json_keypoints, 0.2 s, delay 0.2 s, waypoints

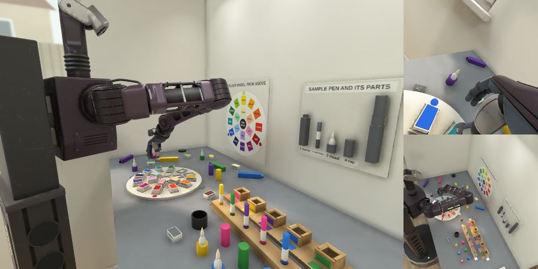R 339 58 70, -8 1 -100, 12 99 0, 36, tips 12 15 105, 20 63 105, 6 64 105, -8 34 55, -18 33 50. Base. Camera -186 -688 349, 74 64 -19, 65 -76 -1
{"arm": {"points": [347.7, 57.8, 190.0, 335.2, 30.8, 70.5, 342.1, 86.2, 70.3], "thumb": [12.3, 15.1, 104.6], "index": [20.1, 63.2, 104.9], "middle": [5.6, 63.9, 105.0], "ring": [-8.5, 34.3, 54.9], "little": [-17.6, 32.9, 50.0]}, "base": [0.0, 0.0, 0.000]}

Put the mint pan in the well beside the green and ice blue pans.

{"arm": {"points": [362.5, 90.6, 190.2, 348.5, 65.5, 70.4, 365.9, 118.4, 70.3], "thumb": [12.3, 13.9, 104.1], "index": [20.1, 62.3, 104.8], "middle": [5.6, 64.2, 104.9], "ring": [-8.5, 34.4, 55.2], "little": [-17.2, 32.9, 50.1]}, "base": [0.5, 0.0, 0.000]}
